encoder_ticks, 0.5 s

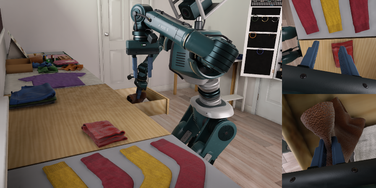R joints 38 100 -84 128 46 -50 37, 254 -444 786, 17 -16 -97, 21 -96 19, 12. L joints 116 70 -87 113 110 -113 -42, 360 327 1125, -1 2 -100, 100 0 -1, 41. Torso joints 386. Base. Camera 519 1219 1337, -16 -94 -30, -99 17 1
2483,3182,1087,3509,2576,1483,2471,12,3370,2845,1060,3337,3299,762,1565,41,386,0,0,2048

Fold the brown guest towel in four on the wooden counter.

2517,3287,1147,3564,2740,1472,2345,7,3371,2844,1061,3336,3300,762,1565,41,385,0,0,2048
